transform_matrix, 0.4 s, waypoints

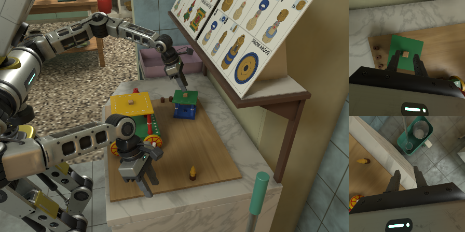R 486 -363 146, 31 -14 -94, -42 -91 0, 36. L 659 181 155, 41 -11 -91, -27 -96 -1, 36. Base. Camera 490 -916 775, 9 81 -58, 99 -12 -1
right matrix: 0.850 -0.424 0.311 0.486 -0.400 -0.906 -0.141 -0.363 0.342 -0.004 -0.940 0.146; gripper: 0.036
left matrix: 0.874 -0.266 0.407 0.659 -0.244 -0.964 -0.106 0.181 0.421 -0.007 -0.907 0.155; gripper: 0.036
base: 0.000 0.000 0.000

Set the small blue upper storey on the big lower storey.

left matrix: 0.874 -0.267 0.407 0.663 -0.245 -0.964 -0.106 0.181 0.420 -0.007 -0.907 0.120
